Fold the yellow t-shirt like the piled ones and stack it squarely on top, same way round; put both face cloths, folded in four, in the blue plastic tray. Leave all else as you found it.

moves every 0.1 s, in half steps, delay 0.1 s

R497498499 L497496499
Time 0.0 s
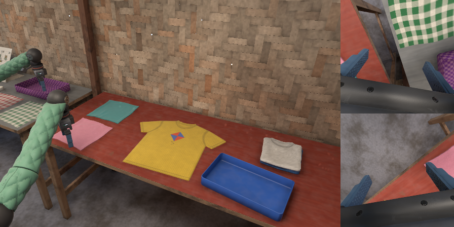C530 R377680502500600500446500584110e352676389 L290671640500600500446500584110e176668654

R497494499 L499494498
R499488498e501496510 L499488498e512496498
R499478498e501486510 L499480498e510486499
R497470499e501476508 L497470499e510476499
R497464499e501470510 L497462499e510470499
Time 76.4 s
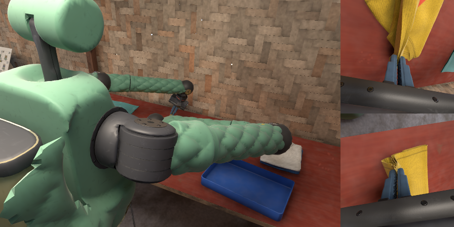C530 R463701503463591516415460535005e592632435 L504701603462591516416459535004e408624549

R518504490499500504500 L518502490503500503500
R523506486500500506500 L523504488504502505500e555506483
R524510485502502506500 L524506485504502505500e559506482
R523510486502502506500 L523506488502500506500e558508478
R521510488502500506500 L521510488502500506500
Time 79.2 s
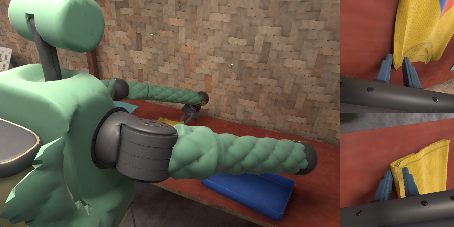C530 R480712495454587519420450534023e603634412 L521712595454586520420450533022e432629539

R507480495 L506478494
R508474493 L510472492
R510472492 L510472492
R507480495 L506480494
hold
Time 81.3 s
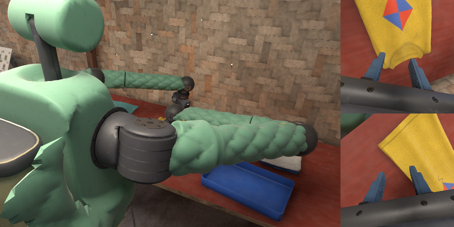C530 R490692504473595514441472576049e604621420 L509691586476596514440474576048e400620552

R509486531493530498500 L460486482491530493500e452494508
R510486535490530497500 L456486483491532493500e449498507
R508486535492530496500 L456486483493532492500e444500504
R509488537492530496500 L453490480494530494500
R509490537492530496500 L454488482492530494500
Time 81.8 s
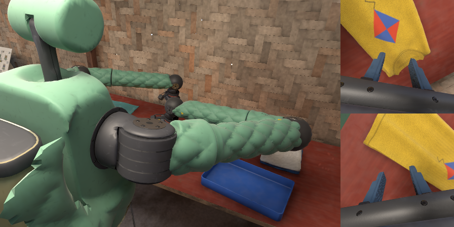C530 R493689513479597514464479591049e601620426 L498689582487598514463482591048e383618554

R509490539493532498500e482494534 L453490480492532494500
R507490540493530498500 L453492480493530492500
R509490544490530497500 L451490481493530492500
R507492546490530497500 L449490480492532494500
R510492547493532498500 L449492480492532494500
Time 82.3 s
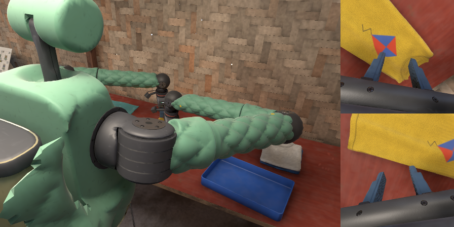C530 R496687524485598511490488599049e598618434 L486687577496599510490490599048e365617554

R508492548493530498500 L450494479492530494500
R509492550492530496500 L448492478492530494500
R509494550492530496500 L445494477491530493500e445500489
R509496552493530498500 L443496477493530492500e443496488
R509496556493532498500 L441494476494532494500
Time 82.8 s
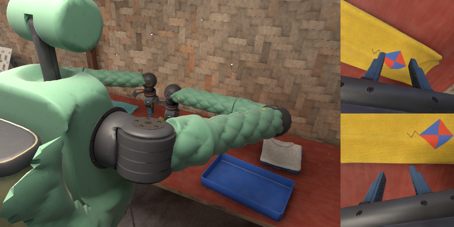C530 R498686538489599507518495598049e592618442 L472686572503600502518497598048e347616552

R508496554492530496500 L443494477494532494500
R507496544495524498500 L454496482494524496500
R504496530497516499500 L468498486495516498500
R505496513499508498500 L488496489497508499500
R503496503500504500500
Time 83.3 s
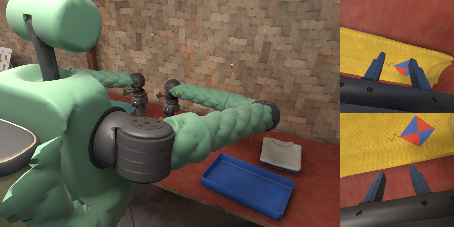C530 R499686550492600503538500593049e585618451 L460686568508600496539500592048e332615548

hold
L499496498
hold
hold
hold
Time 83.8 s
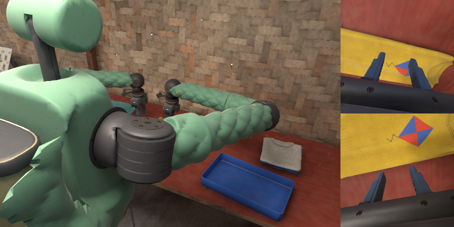C530 R499685550492600504539500592049e585617451 L459685568508600496539500592048e331615547

R503498497
hold
hold
R501496496
hold
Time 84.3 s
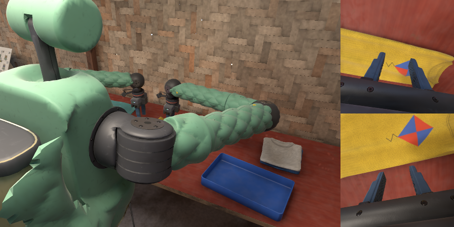C530 R500686550492600504539500592049e585617451 L459685568508600496539500592048e331615547

R501502496 L502504495
R501516496 L504516492
R500532494499500498500 L507530489500502500500
R499544492 L509542489
R499550490 L510550486
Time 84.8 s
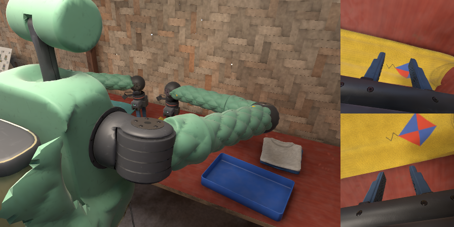C530 R500691549493600503539500592049e585619451 L460690567508600496540500592048e332617547

R501552489 L509552484501500502500
R501550489500502500500 L509552484
R501552489499502498500 L509554484501502502500e528526503
R501550489 L508552487e526524502
R501552489 L510550486e525528500
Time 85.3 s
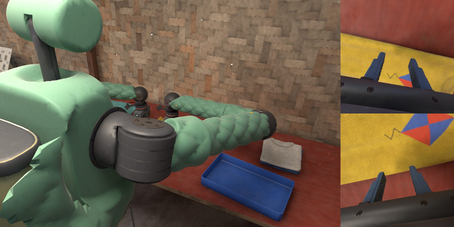C530 R500705547493600503540500592049e583626450 L463705564507600496540501591048e336623547

R501546489 L510546486e525528500
R499534492 L507534489
R500518494 L504518492
hold
R499498498
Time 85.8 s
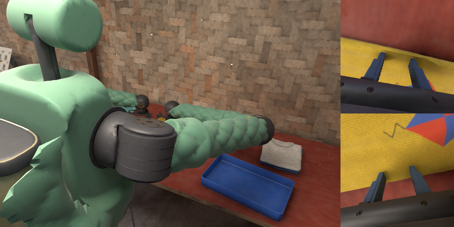C530 R500715546493600503540500592049e582632449 L464715561507600496540501591048e339628547

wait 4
L501498497
hold
L501498497
hold
hold
hold
R501498497 L501498497
R501500497 L501500497
R501504497 L501502497
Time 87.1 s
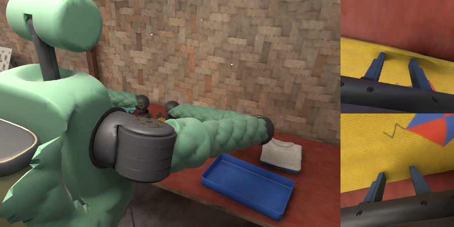C530 R500715546494600503540500592049e582632449 L465715561507600496540501591048e339628547

R499504498 L501502497
R499504498 L501502497
R499504498
L501500497
R501502497500502500500 L501502497
R501502497
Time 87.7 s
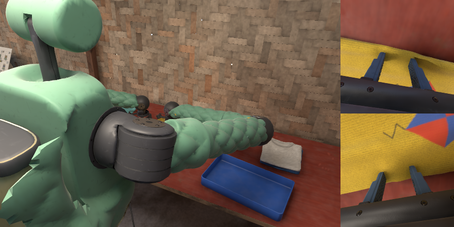C530 R499716546494600503540500592049e582632449 L465716561507600496540501591048e340629547

R501504497500500500500 L499502498
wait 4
L501502497
hold
hold
R499502498500500500494 L499502498500500500494
R499504498
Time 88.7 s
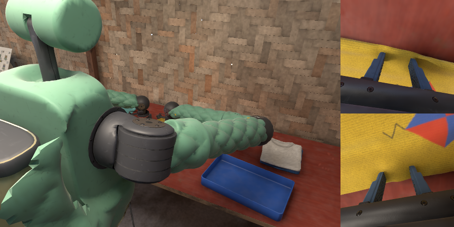C530 R500716546494600503540500592048e582632449 L465716561507600496540501591048e340629547

hold
hold
hold
hold
hold
hold
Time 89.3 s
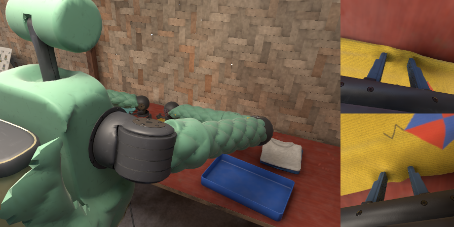C530 R499716546494600503540500592043e581632450 L465716562507600496540500591043e340629547

hold
hold
R501504496
hold
hold
hold
hold
hold
R501502497
L501504497
R501504497
L501502496
hold
hold
hold
hold
R501502496
hold
hold
R501504497
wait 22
R501502496500500500493 L499504498500500500493
hold
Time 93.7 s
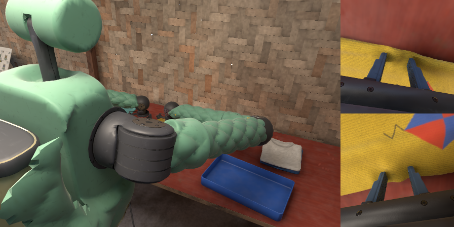C530 R499716546494600503540500592043e581633449 L465716561507600497540500591042e340629547

R501504497 L501502496
L501502496
R501504497500500500494 L501502497500500500494
hold
R501504496500500500494 L501504496500500500494
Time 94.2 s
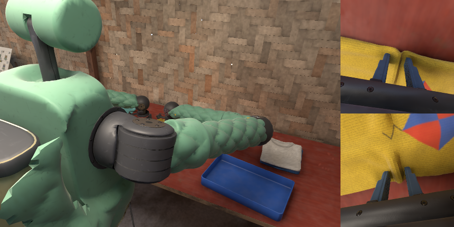C530 R499716546494600503540500592030e581633450 L465716562507600497540500591030e340629547

hold
R501504496500500500493 L499502496500500500493
hold
R501502497500500500493 L501502497500500500493
hold
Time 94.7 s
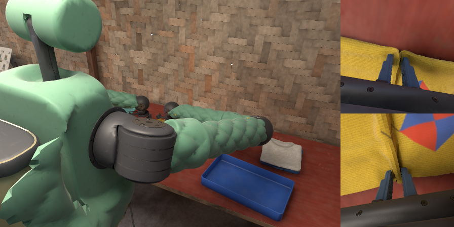C530 R499716546494600503540500592012e581632450 L465716561507600497541500591012e340629547

R501504497500500500496 L501504496501500502496
hold
L499502496
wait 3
L501504497
hold
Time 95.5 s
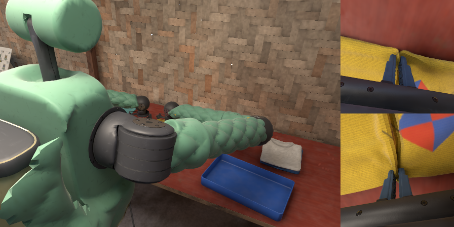C530 R499716546494600503540500592008e581632450 L465716562506600497540500591008e340629547

hold
L501502496
hold
hold
hold
hold
hold
hold
hold
L501504497
hold
L499502496
hold
hold
hold
L501504497
R501502496
L501502496
R501504497
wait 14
R501502497
hold
hold
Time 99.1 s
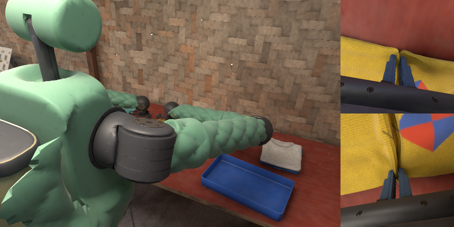C530 R499716546494600503540500592008e581632450 L465716561506600497540500591008e340629547

R501504496
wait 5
R501502497
hold
R501504497
hold
hold
hold
R503494497 L497494499
R504482499501502502500 L496482501499500498500
R505470502 L499470504
R507460508 L503460509
R510456516500500500495 L506458517
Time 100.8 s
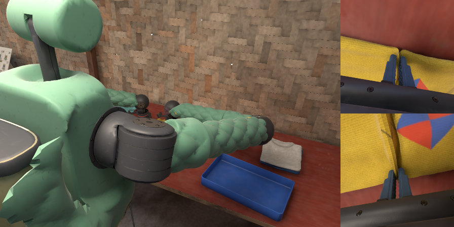C530 R500714547493600503541500591007e582631449 L464714562507600497540500591008e339628547

R512460521 L510460522
R514464527 L514462527
R515464531 L517464530
R514466529 L515466531
R514466527 L514466527
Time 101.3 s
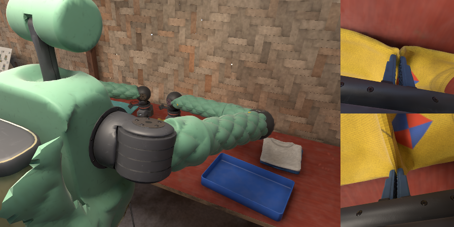C530 R503704553493600502541500591004e582626452 L467704569507600497540500591008e341624548

R514466527 L515466526
R514466529 L516466528e531488510
R514468529 L514468529e531488510
R514470529 L513468531e529490509
R515470531 L515470531
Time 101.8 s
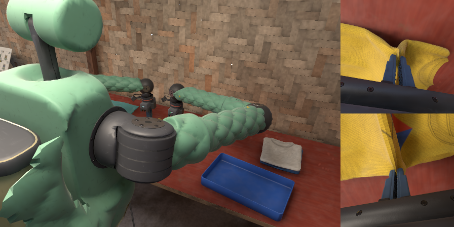C530 R507696561493600502541500591004e580622455 L471696577507600497540500591008e345620550

R517470532502500499500 L517468530
R517470530 L516470528
R516470528 L516470533
R514470529 L516470533
R515470531 L514470529
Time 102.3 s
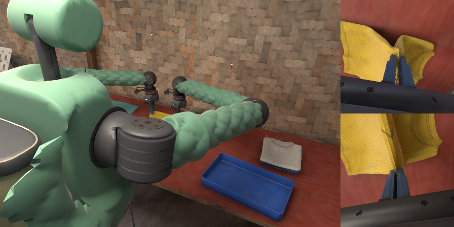C530 R511689570494600503541500591004e578618459 L475689586507600497540500591008e350617552

R515468531 L514470529
R515468531 L515468531
R515470531 L515468531
R515470531 L515468531e543490508
R517468530 L516468533e543486508
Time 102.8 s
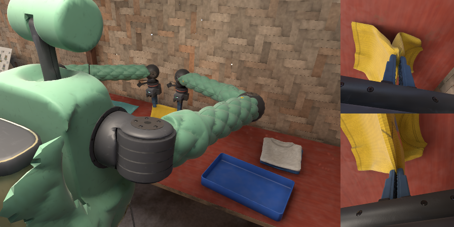C530 R514682579494600503541500591004e574614463 L479682595507600497540500591008e355615553

R516470528 L517470530
R514468529 L515468531
R515466531 L514466529
R514468529 L514468527
R513468525 L513468525
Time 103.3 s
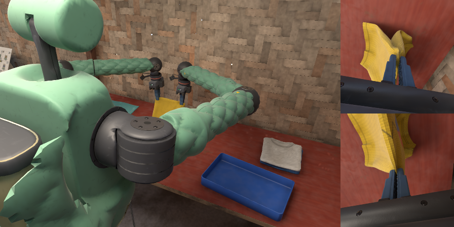C530 R519674588494600503541500591004e570610468 L483674604507600497541500591008e362610555

R512464523 L513464525500500500495
R515462524 L513462525
R514462523 L512462523
R512462523 L512460523
R512458523 L512458523
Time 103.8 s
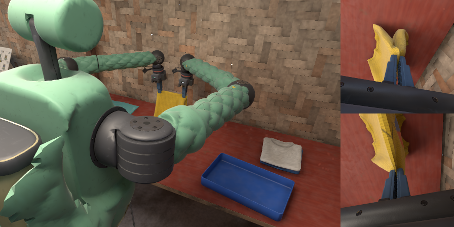C530 R522666595494600503541500591004e566605472 L486666611507600496541501591005e368607556

R509456520 L511456519
R507456514 L507456514e541484503
R505456509 L505456509e537484502
R505452502 L503454503e530482502
R504452499 L502452499e530488502
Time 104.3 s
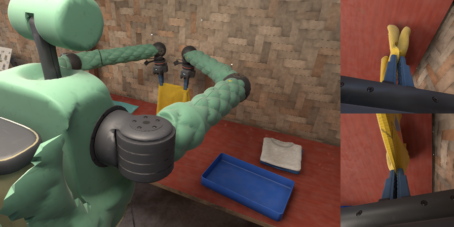C530 R524656601494600503541500591004e562599475 L488656617507600496540500591005e372601557

R502452499 L502450499e528488501
R502452499 L504450499
R501464497 L502462499
R501470497 L501470497
R501484497
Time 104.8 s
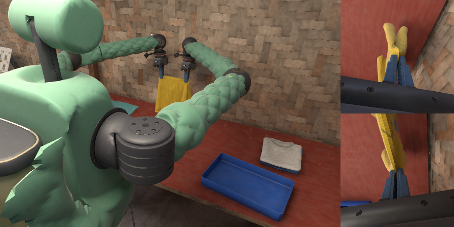C530 R525644601494600503541500591004e562594476 L489644618507600497540500591005e373596557

L501492497
hold
hold
hold
hold
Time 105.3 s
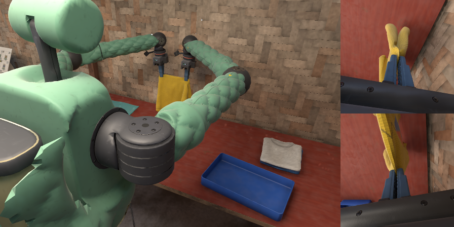C530 R525643602494600503541500591004e562593476 L489643618507600497540500591005e373595557

hold
R501494496 L500494494
hold
hold
hold
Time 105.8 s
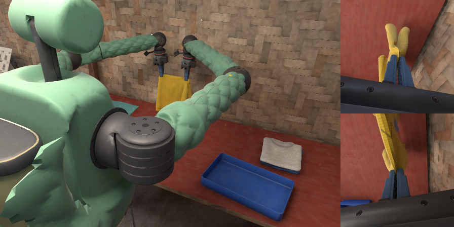C530 R525643601494600503541500591004e562593476 L488643617507600497540500591005e373595557

L501496497
hold
hold
hold
R501496496
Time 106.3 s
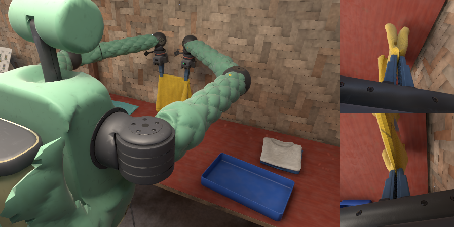C530 R525643601494600503541500591004e562593476 L489643617507600497540500591005e373595557

hold
hold
hold
B500499500
B500494500
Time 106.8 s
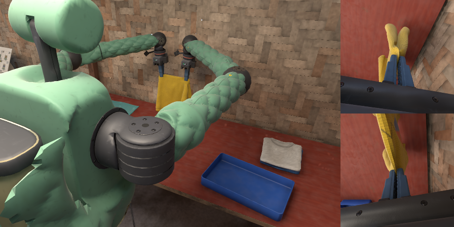C530 R525643601494600503541500591004e562593476 L489643617507600497540500591005e373595557

B501487500
B501480500
B501472500
L504496494 B501465501
B501459501
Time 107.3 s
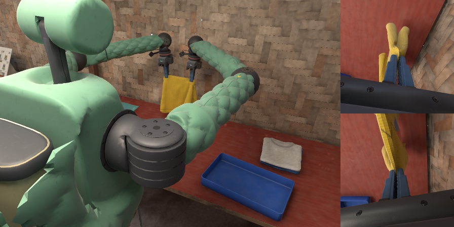C530 R534643597494600503541500591004e570593472 L498643613507600496541500591005e381595554

B501454500
B502448500
B502443500
B502438500
B502434500
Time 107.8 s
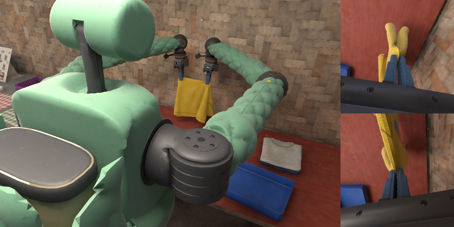C530 R557643586494600503541500591004e592593462 L521643602507600496540500592005e403595543

B502432500
B502430500
B502428500
B502428500
B502428500
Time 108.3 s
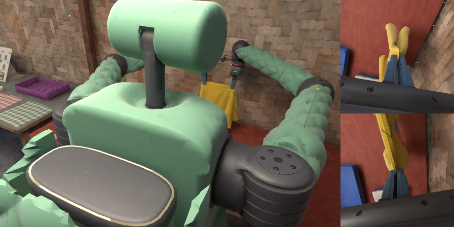C530 R590643570494600503541500591004e624593446 L554643586507600497540500592005e435595527

B503431500
B503432500
B502435500
B501439500
B502443500
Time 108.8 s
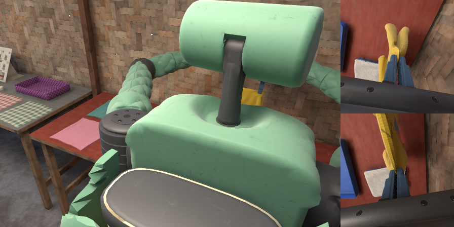C530 R622643555494600503540500591004e657593431 L586643571507600497540500592005e467595511

B502449500
B501453500
B501459501
B501466500
B501473500
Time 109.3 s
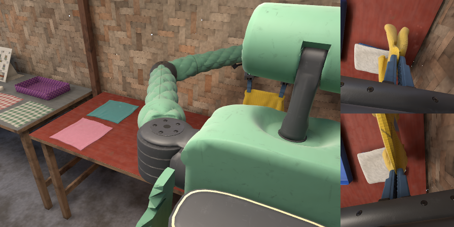C530 R644643544494600503540500592004e680593420 L608643560507600497540500592005e491595500

B501481500
B501489500
hold
hold
hold
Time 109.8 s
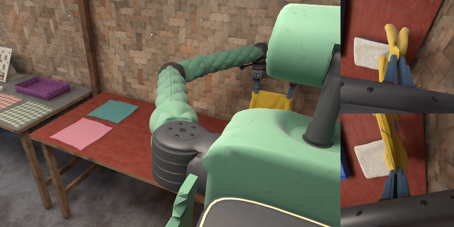C530 R651643541494600503540500591004e688593416 L615643557507600497540500592005e499595496

R501496496
hold
hold
hold
hold
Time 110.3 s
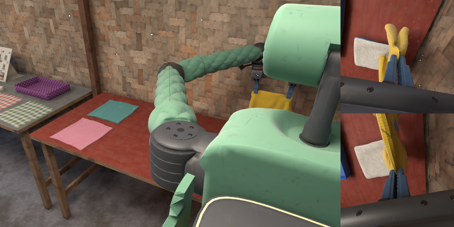C530 R651643541494600503540500591004e689593416 L615643557507600497540500592005e499595496

hold
R501496496 L499496496
hold
hold
hold
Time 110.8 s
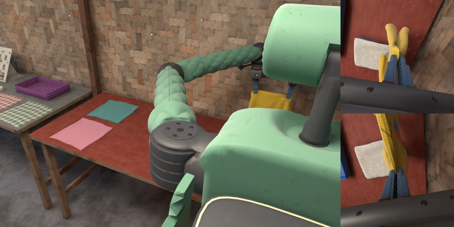C530 R651643541494600503540500592004e689593416 L614643557507600497540500592005e499595496

hold
hold
hold
hold
hold
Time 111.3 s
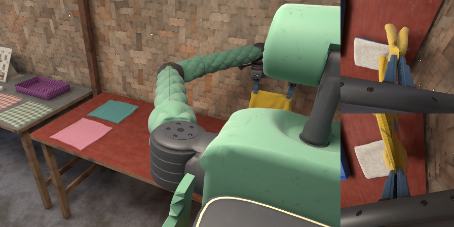C530 R651643541494600503540500592004e689593416 L614643557507600497540500592005e499595496

R501496496
hold
hold
hold
hold
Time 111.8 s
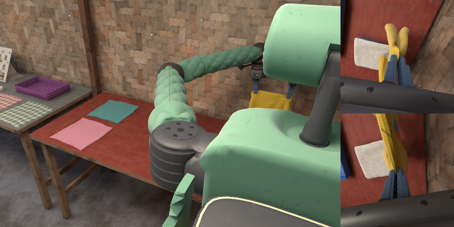C530 R651643541494600503540500592004e689593416 L614643557507600497540500592005e499595496

hold
hold
R511496490 L512496492
R524496485502500499500 L524496485502500499500
R537496479504502499500 L539496478504500499500
R542498475504502499500 L544496474506502498500
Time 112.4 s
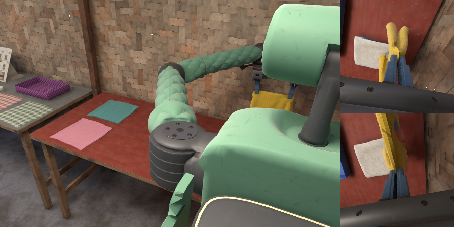C530 R653643540494600503540499591004e691593414 L616643556507600497540500592005e501596496

R545496476504500499500 L546496474506502498500
R541496477504500499500 L543496479
R538496481504502499500 L540496482504500499500e550502498
R538498481504502499500 L538496482506500498500
R534496482506500498500 L536494483506502498500
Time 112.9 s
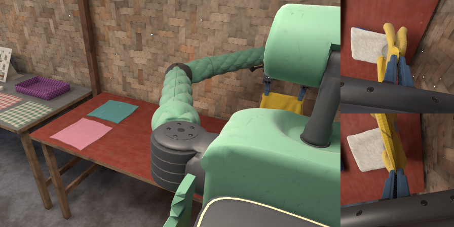C530 R664643535495600507541495591004e700594407 L628643551509600501541496591005e507596496

R533494484506500498500 L535496484506502498500
R529496486504502499500 L531498485
R527498486504502499500 L528498488504500499500
R524498490505502496500 L525496491506500498500
R519498493 L521496495506502498500
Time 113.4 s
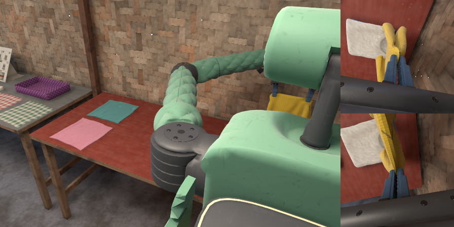C530 R672643531497599511542491590004e706594401 L637643548510599505541492591005e513595496

R515496495504500499500 L518496496506502498500
R514496497506500498500 L512498498506500498500
R508498499508502497500 L509498501505500496500
R504500501508502497500 L508498504507500495500
R504508505513500494500 L505506507513500494500
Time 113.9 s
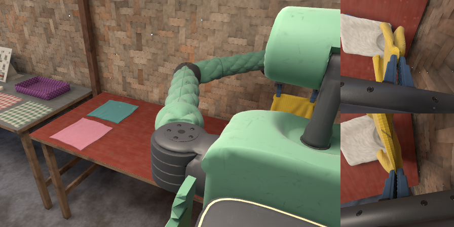C530 R676643531499599516543486589004e709595398 L641643547512599509542486590005e515596496

R506516511518500492500 L506516511518500492500
R505524513520502491500 L505526513520500491500
R507528514518502492500 L506528513518500492500e506520498
R506524511514500493500 L506524511514500493500
R503516508511500496500 L505516507511500494500
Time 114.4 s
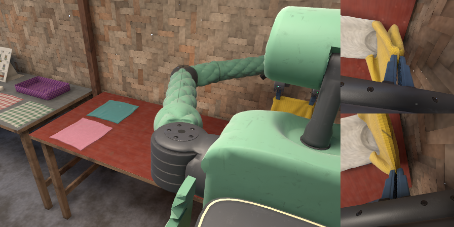C530 R678648534506595529542471586004e711597395 L643648551518596523540471587005e512598496

R501508502506500498500 L501508502
L500500500504500499500
L499496498
hold
hold
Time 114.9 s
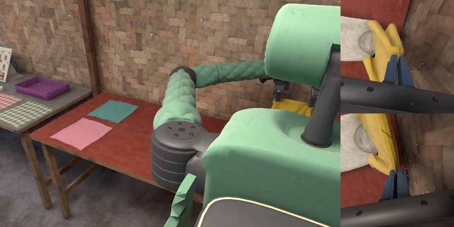C530 R679651535508594534541466584004e712599394 L643651552521594528540466585005e511599496

hold
R497498499
hold
hold
hold
